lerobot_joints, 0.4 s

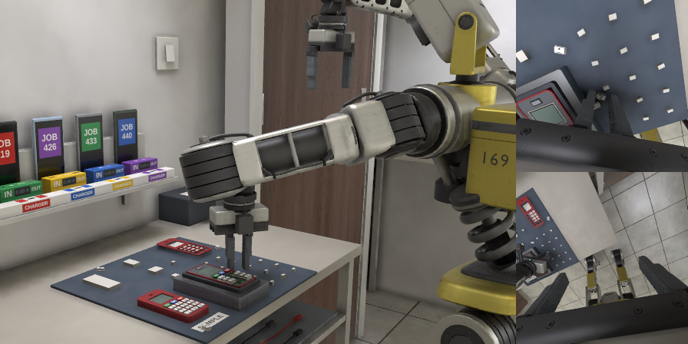R joints 134 17 -102 83 -49 98 -116, 401 -44 392, 0 0 -100, 0 -100 0, 110. L joints 62 66 -80 119 73 -82 30, 361 267 36, 0 0 -100, -39 -92 0, 21. Torso joints 347. Base. Camera -486 1020 466, 71 -67 -20, -68 -73 2
{"right_j1.pos": 134.1, "right_j2.pos": 17.2, "right_j3.pos": -102.3, "right_j4.pos": 82.6, "right_j5.pos": -48.9, "right_j6.pos": 97.6, "right_j7.pos": -116.4, "right_grip.pos": 100, "left_j1.pos": 62.4, "left_j2.pos": 65.5, "left_j3.pos": -79.8, "left_j4.pos": 118.9, "left_j5.pos": 72.9, "left_j6.pos": -82.4, "left_j7.pos": 30.4, "left_grip.pos": 19, "t1.pos": 347.3, "forward.pos": 0.0, "left.pos": 0.0, "turn_left.pos": 0.0}

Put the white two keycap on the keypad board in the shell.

{"right_j1.pos": 134.1, "right_j2.pos": 17.2, "right_j3.pos": -102.3, "right_j4.pos": 82.6, "right_j5.pos": -48.8, "right_j6.pos": 97.6, "right_j7.pos": -116.4, "right_grip.pos": 100, "left_j1.pos": 61.4, "left_j2.pos": 65.6, "left_j3.pos": -80.1, "left_j4.pos": 118.6, "left_j5.pos": 72.0, "left_j6.pos": -81.4, "left_j7.pos": 30.8, "left_grip.pos": 16, "t1.pos": 347.3, "forward.pos": 0.0, "left.pos": 0.0, "turn_left.pos": 0.0}
